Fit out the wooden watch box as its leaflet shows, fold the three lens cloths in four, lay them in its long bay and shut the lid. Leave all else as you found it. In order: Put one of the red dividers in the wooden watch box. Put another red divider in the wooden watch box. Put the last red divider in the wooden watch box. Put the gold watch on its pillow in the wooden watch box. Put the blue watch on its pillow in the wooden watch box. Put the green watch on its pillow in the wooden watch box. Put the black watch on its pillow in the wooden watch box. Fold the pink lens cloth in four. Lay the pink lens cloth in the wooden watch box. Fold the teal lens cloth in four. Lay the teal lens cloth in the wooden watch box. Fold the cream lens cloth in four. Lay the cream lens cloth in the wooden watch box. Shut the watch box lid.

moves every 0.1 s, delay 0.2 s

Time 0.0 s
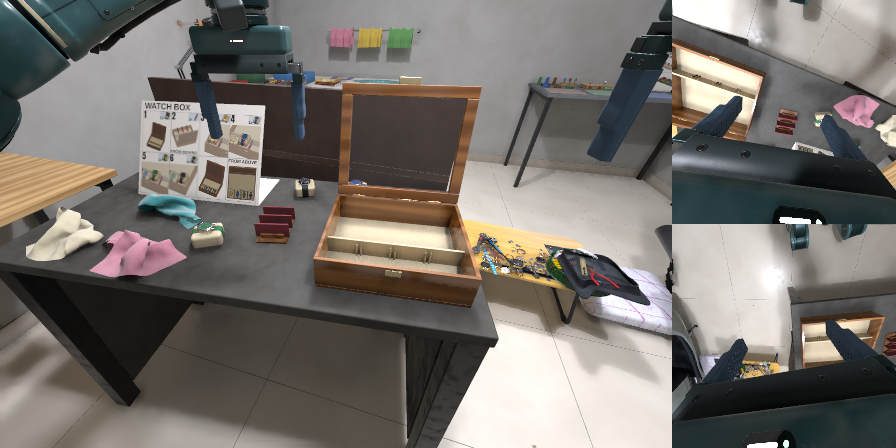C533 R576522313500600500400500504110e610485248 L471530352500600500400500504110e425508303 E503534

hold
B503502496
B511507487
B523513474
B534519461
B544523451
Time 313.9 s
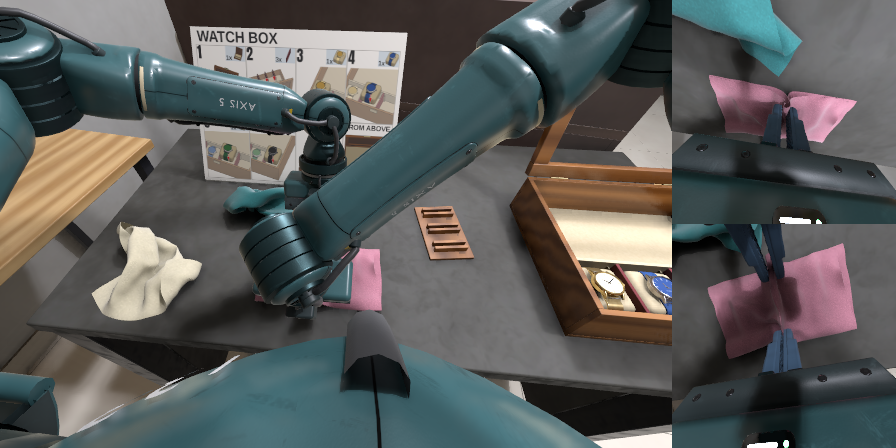C548 R493597304503593536600500492002e550505302 L494598324497596471600500491008e428524316 E506549

R500488500 L500488501
R500492500 L500492500
R499496499
L500499500
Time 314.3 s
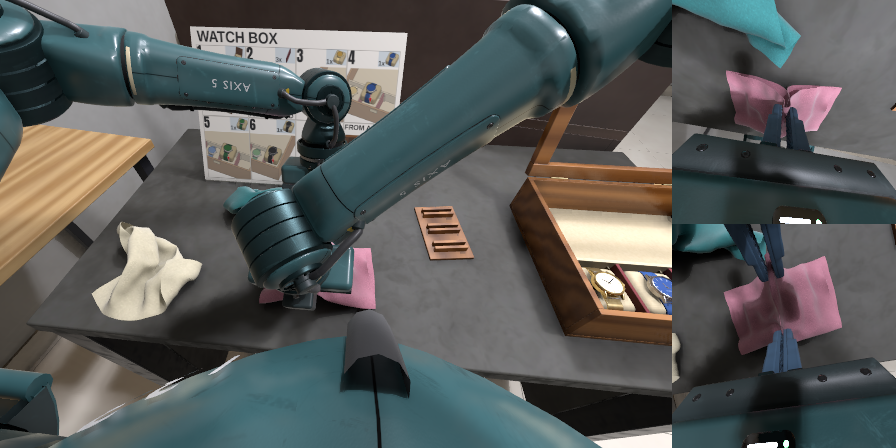C548 R493591304503593536600500492002e553502301 L494592324497596471600500491008e427521315 E506549

hold
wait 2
R500496500 L500496501
R500491500 L500491501
R500486501 L500486501
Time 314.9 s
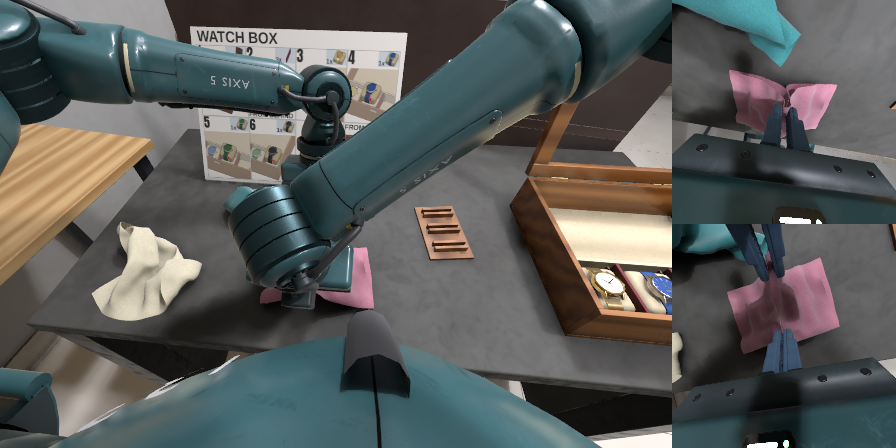C548 R492591304503593536600500492002e553502300 L494591324497596470600500491008e427520315 E506549

R500483501 L500483501
R501481501 L500481502
R500482500 L500481501
R500482501 L500481501
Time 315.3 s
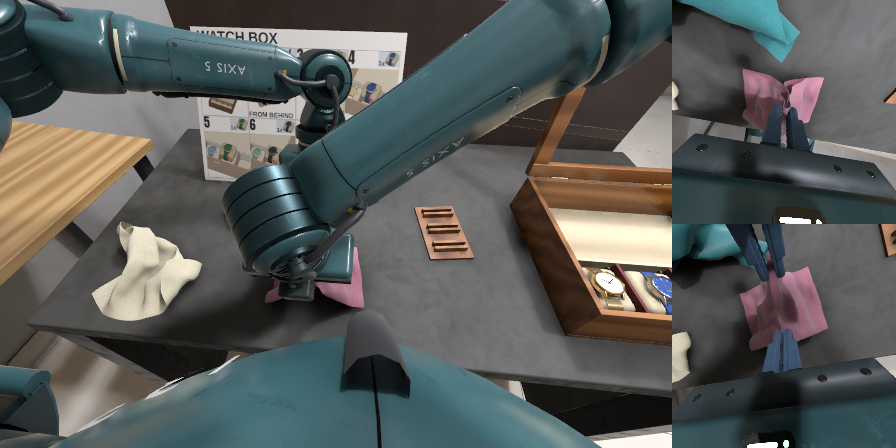C548 R492585304503593536600500492002e555499299 L494586325498596471600500491008e427518314 E506549

R500481501e505490494 L500482501
R500481501e504489493 L500482502
R500482501 L500482502
R500486501 L500486501
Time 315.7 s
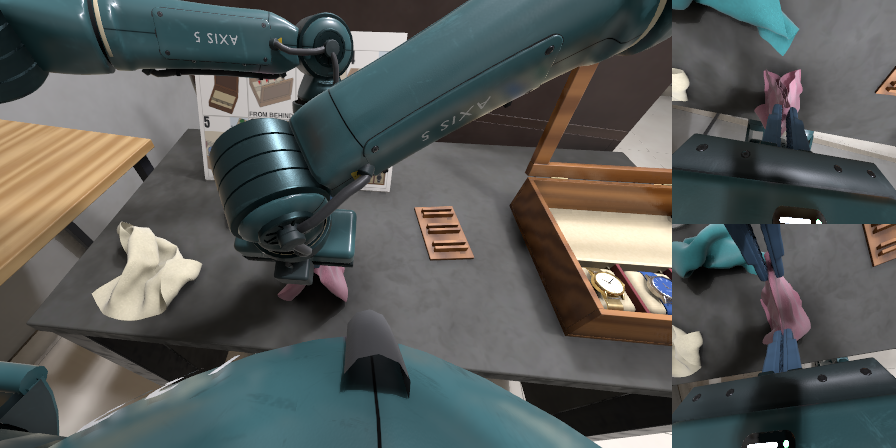C548 R493577304503593536600500492002e558495297 L494578325498596471600500492008e426514313 E506549

R500491500 L500491501
R500496500
L501499500
L501500500
